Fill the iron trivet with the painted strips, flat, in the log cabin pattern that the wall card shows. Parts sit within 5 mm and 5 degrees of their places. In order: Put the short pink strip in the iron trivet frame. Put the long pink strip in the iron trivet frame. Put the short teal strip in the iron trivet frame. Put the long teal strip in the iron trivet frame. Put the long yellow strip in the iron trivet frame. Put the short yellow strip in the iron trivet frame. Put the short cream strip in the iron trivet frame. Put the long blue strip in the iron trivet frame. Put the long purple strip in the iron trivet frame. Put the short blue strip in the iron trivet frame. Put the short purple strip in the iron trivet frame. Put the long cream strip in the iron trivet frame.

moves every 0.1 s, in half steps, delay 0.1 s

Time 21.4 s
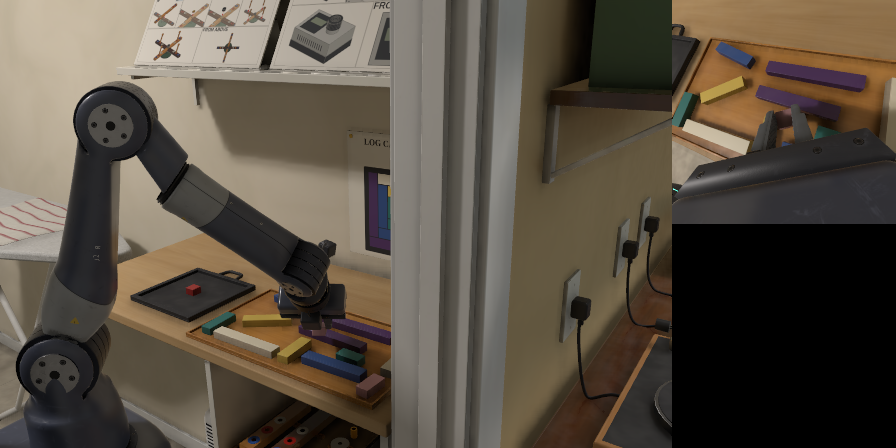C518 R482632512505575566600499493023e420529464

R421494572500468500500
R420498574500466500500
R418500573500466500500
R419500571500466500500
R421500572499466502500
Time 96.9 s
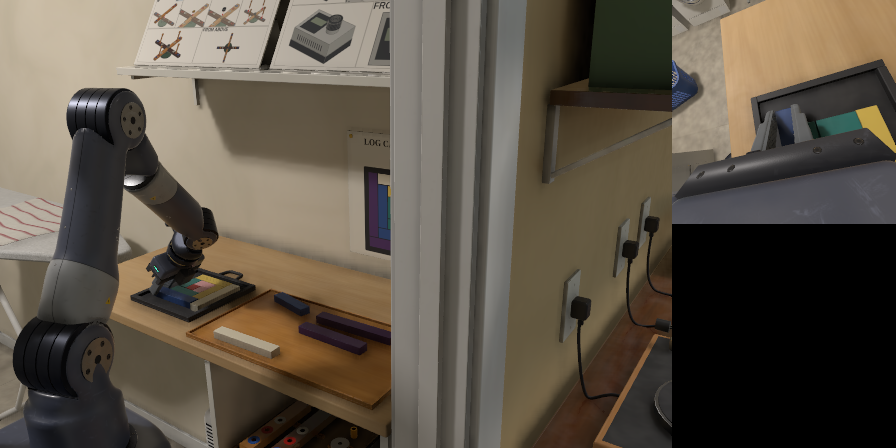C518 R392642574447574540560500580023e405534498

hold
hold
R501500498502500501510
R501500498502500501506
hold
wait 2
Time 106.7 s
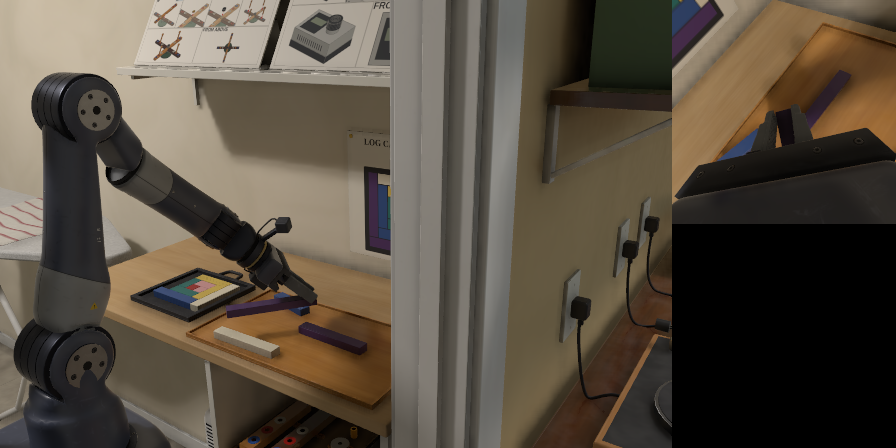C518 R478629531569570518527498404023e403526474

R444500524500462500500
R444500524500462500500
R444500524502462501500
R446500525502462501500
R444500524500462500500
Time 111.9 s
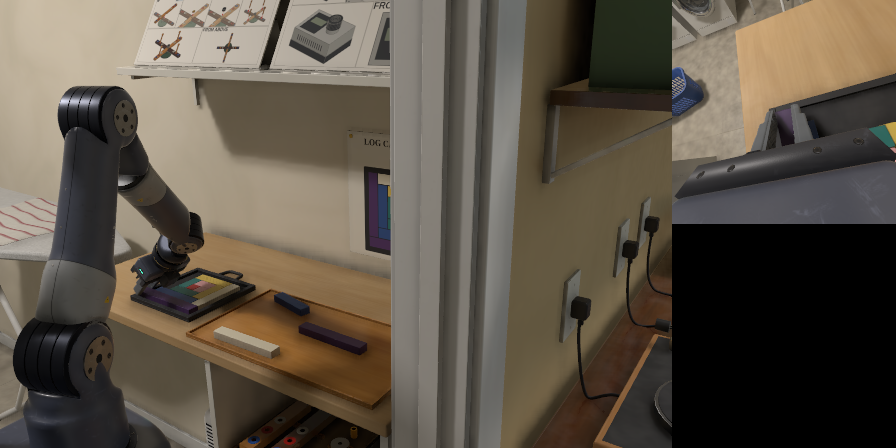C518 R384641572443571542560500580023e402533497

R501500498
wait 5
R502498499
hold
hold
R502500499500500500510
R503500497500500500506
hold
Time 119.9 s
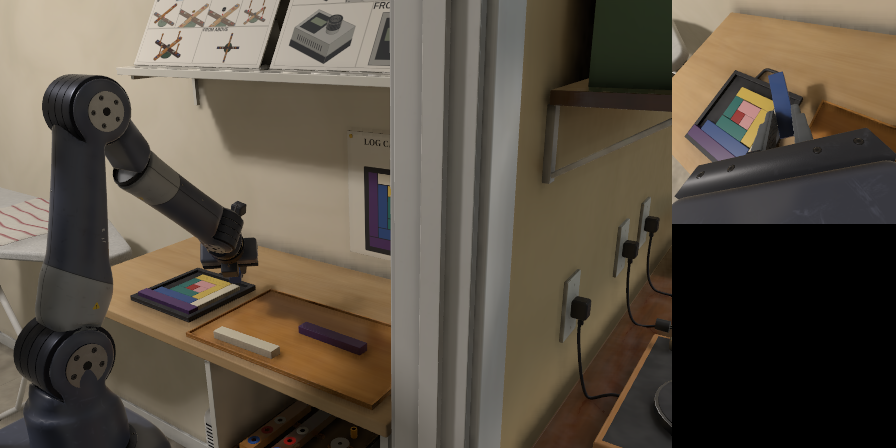C518 R435629568498566575600498504023e404527478

R432498529496536501500
R432500529496536501500
R434498530498534501500
R434500530497534503500
R434502530495534503500
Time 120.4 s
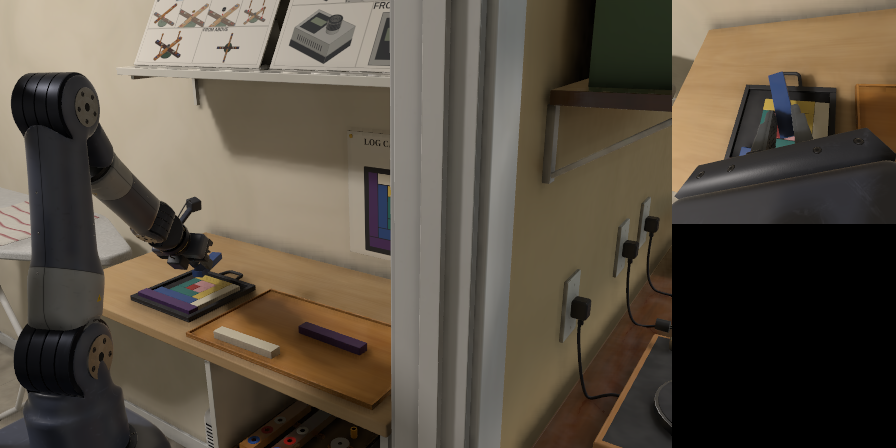C518 R417629576523569569595498470023e394526479

R433508527493534502500
R440516523495532505500
R454522519497526505500
R472524511498514501500
R489522503498506499500
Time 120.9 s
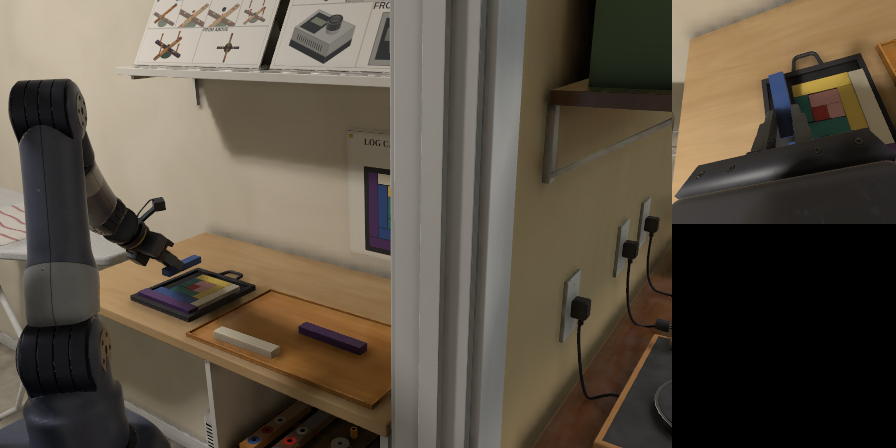C518 R400633583541573555582498442023e386530491

R498514499
hold
hold
R502498499
hold
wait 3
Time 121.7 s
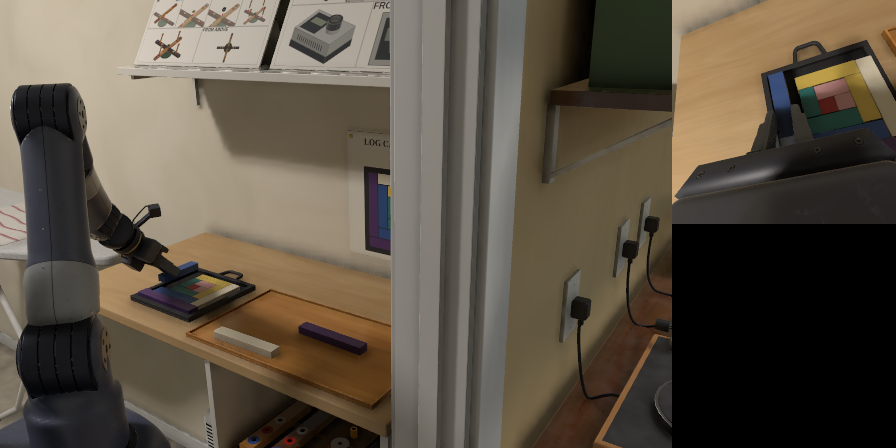C518 R398636584542573554580497440023e385532495

R502498499
R503498497
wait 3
R501506498
R501514498499502502500
R501522498
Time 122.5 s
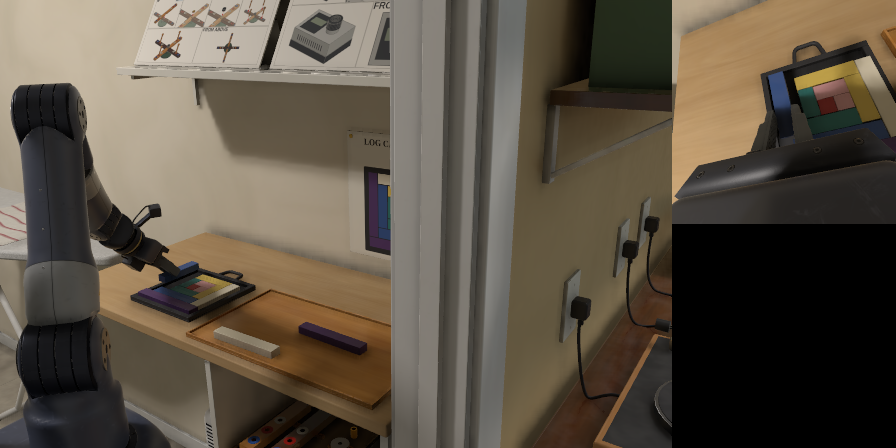C518 R399636583542573554580497440023e385532495

R501522496
R499516496
R497506495
R499504496
R501506496
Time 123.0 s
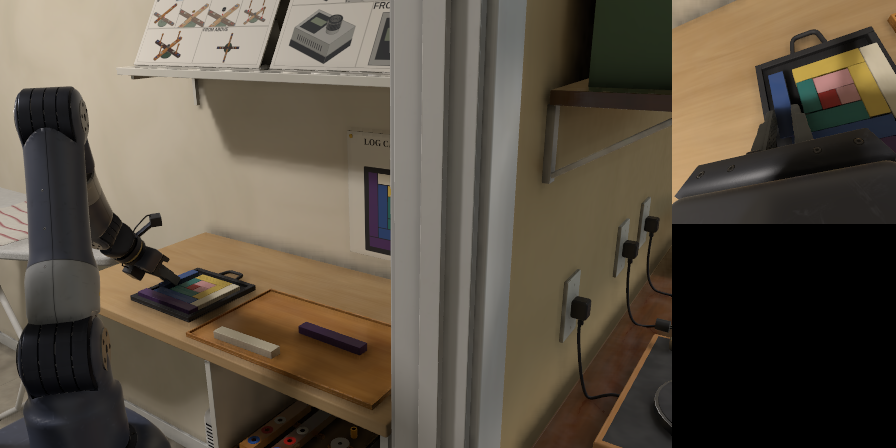C518 R398641583542573553580498440023e384533498

hold
R501500498
hold
hold
hold
R501500498500500500510
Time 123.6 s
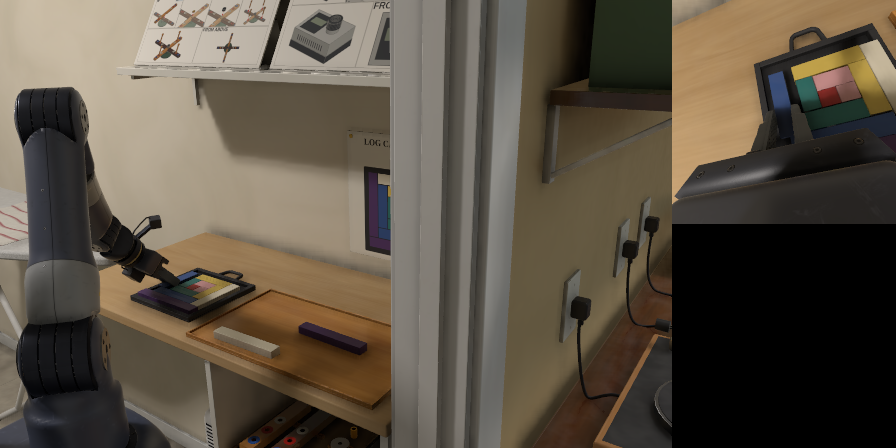C518 R398642583542573553580498440023e384533499

R501500498500500500504
hold
hold
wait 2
R502476499
R508456494500502500500
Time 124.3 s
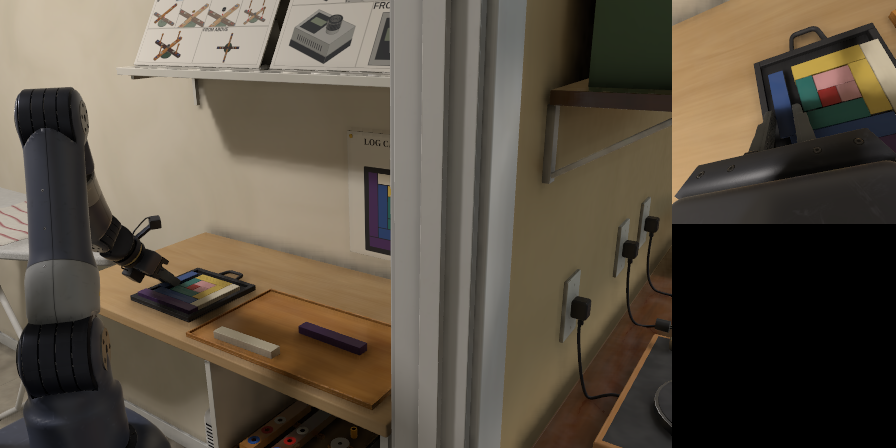C518 R398642582542573553580498440027e384534499

R533448476500514500500
R559452458499524502507
R575470445499530502500
R582486441498536501500
R585496438498538501500
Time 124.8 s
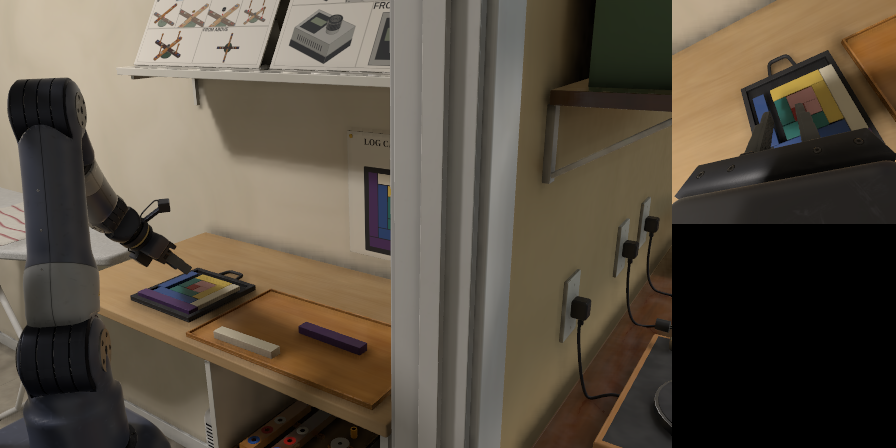C518 R409631575549574546570498428034e388529488

R585500438500536500500
R583500437500536500500
R583500439498536499500
R583500437500536500500
R583498437500536500500
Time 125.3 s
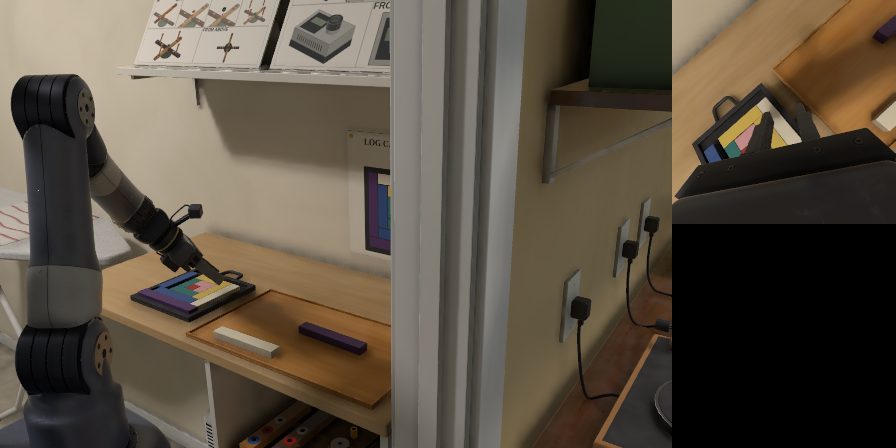C518 R432631558561575525541498409034e393527483

R586498436500536500500
R583500437498536499500
R585500438498538499500
R585500438500538500500
R583500437500536500500
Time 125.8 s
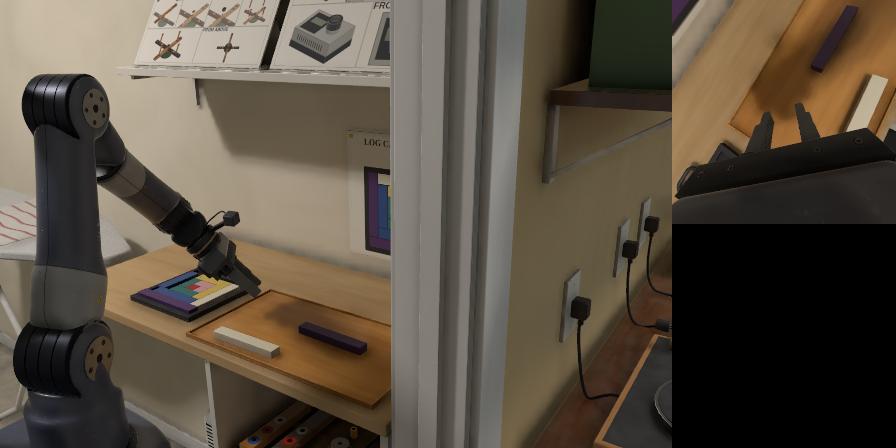C518 R454631541566575503507497400034e398527482

R584498435501536498500
R584498435499536498500
R583500437499536498500
R583500437499536498500
R581500437499536498500
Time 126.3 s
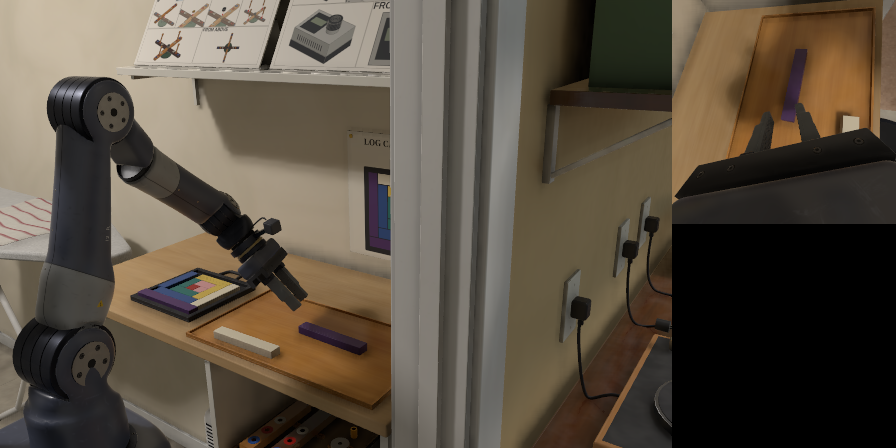C518 R477631524563575480473498404034e407529483

R581500439499536498500
R581504439499536498500
R570514446499530498500
R555522457499524498500
R533524476499514498500
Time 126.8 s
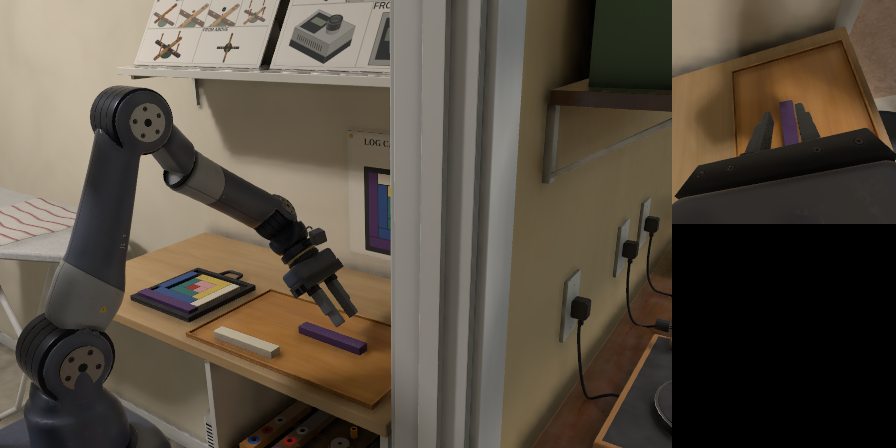C518 R498632508554574460443497418034e420533487

R513524491499506498500
R501514496
R501504498
hold
hold
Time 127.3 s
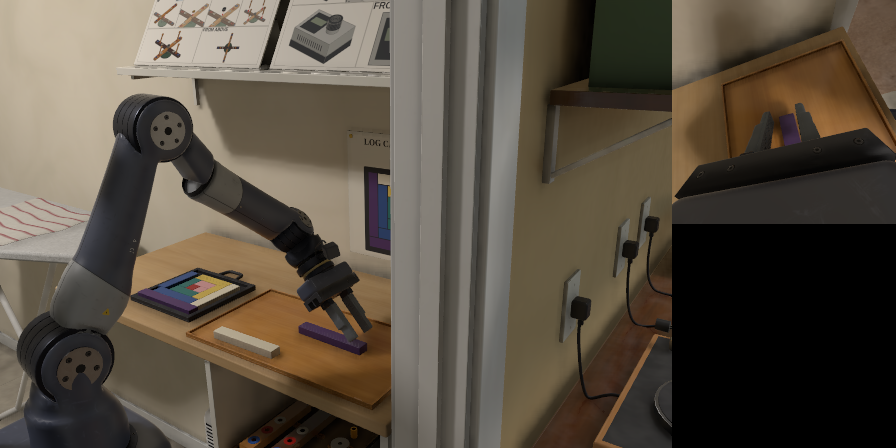C518 R502637504553573456438497422034e425536489

hold
hold
R498500499
R496500499
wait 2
R500498500
hold
R500502500
R500512500
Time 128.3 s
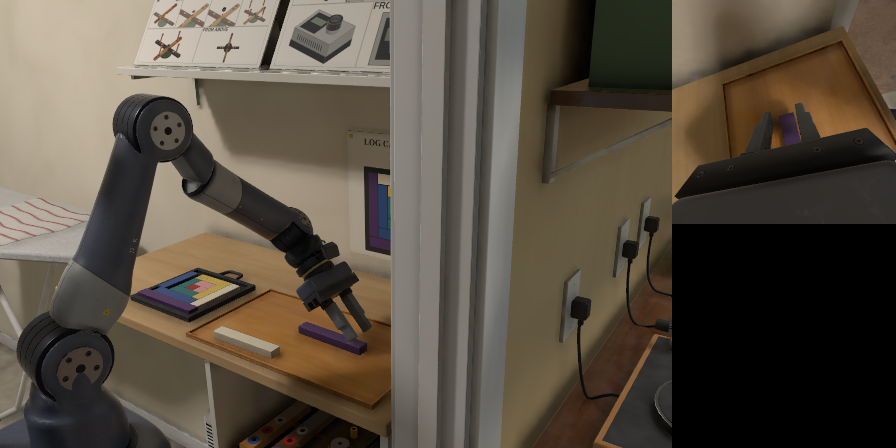C518 R502637505553573456438497422034e425536489

R500522500
R501522498
R501516498
R499508498
R498504499
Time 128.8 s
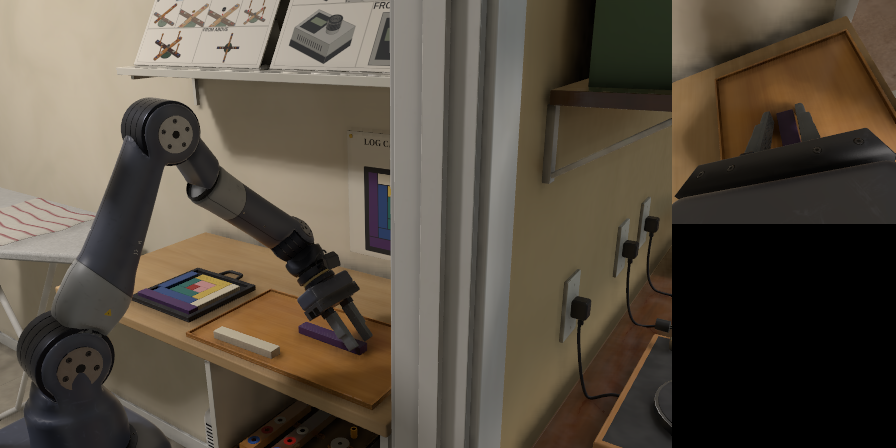C518 R502642505553573456438497422034e427538491

hold
R500498500502500501479
R501498498
R501500498
hold
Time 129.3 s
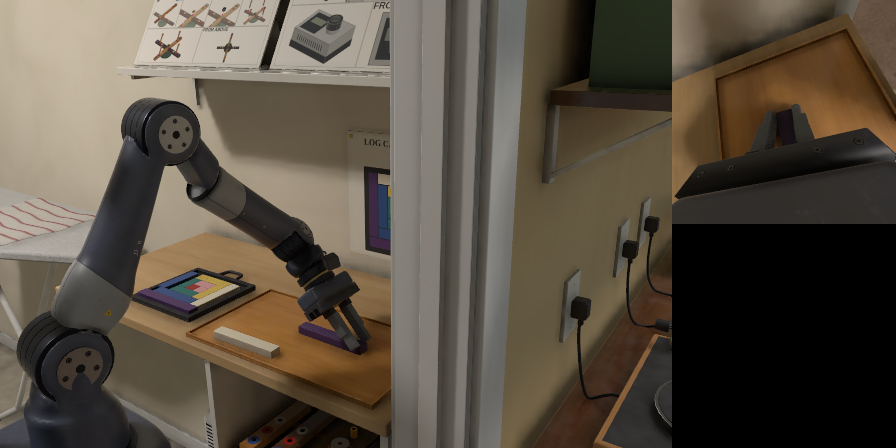C518 R502642505552573456438498422024e428538491

hold
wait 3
R499478498
R495456503500498500500
R477444523500488500500
R455448544501478502500
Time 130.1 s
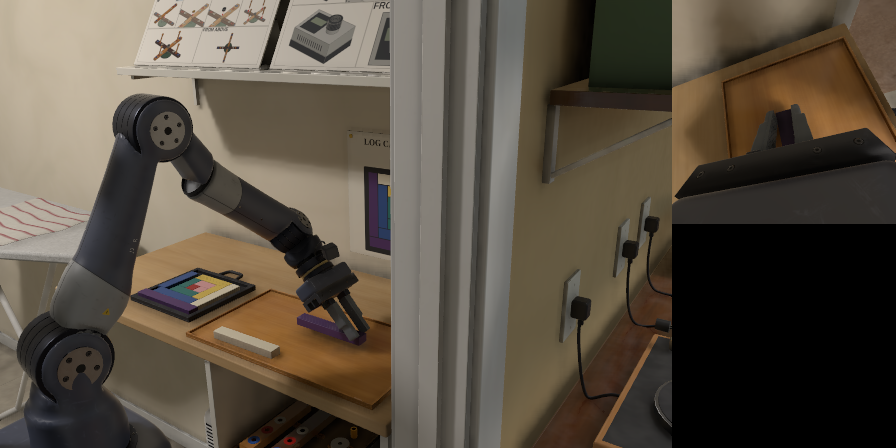C518 R501636506553573457439498421023e425536489

R437464564501472502500
R428484574501468502500
R427496578501464502500
R425498579503464505500
R422500581503464505500
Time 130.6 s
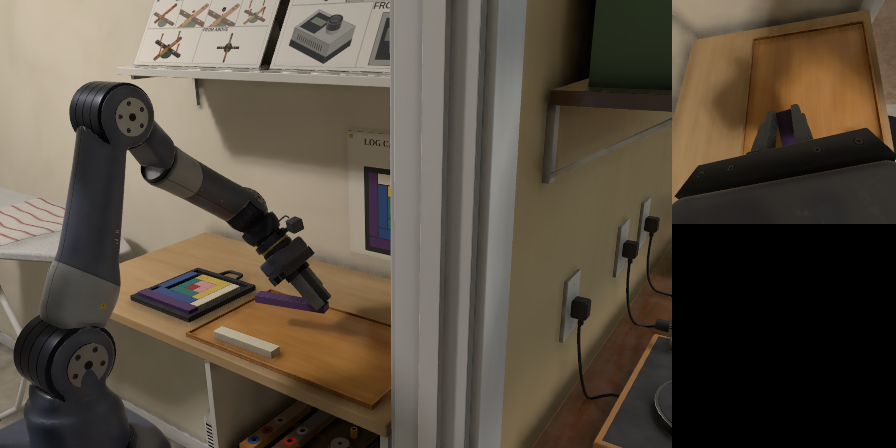C518 R483630525562574475466497406023e412531487

R422500581501464502500
R422500581501462502500
R422500581501462502500
R425500579501464502500
R425500579499464502500
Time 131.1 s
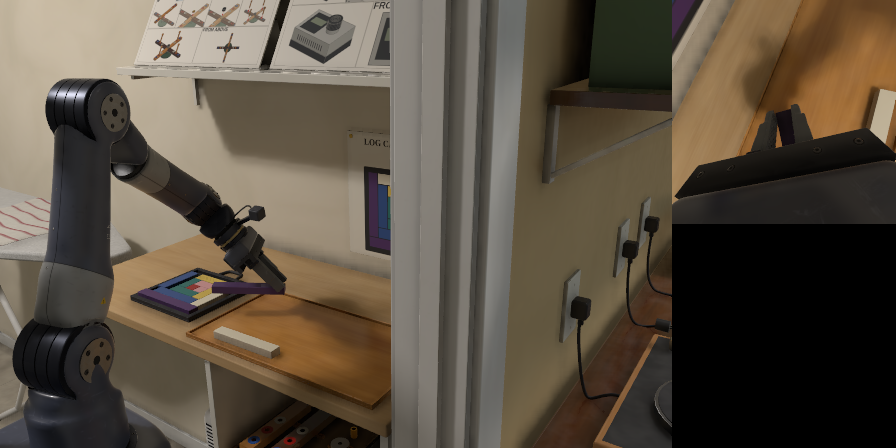C518 R462630547565576498500498400023e403530488

R423500579499464502500
R421500580502462501500
R423500579502462501500
R422498581500462500500
R425498579500464500500
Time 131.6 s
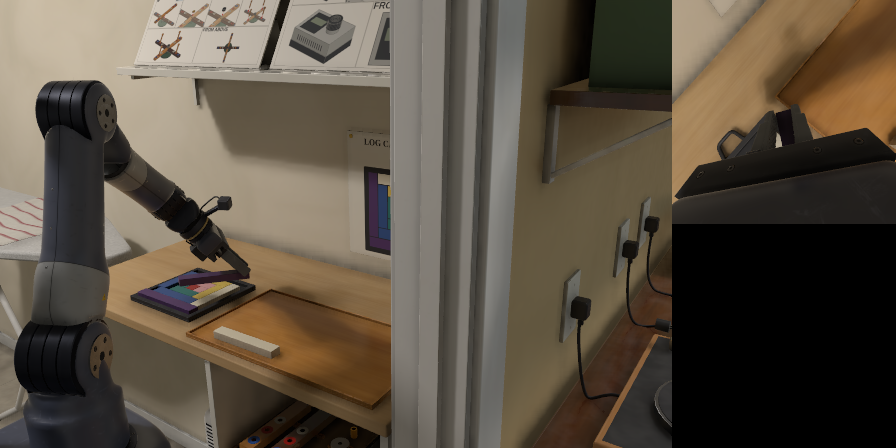C518 R441630569561576520534497406023e396530492

R422500581502464501500
R421500578502464499500
R423498577502462499500
R426500575502462499500
R424502575505464497500
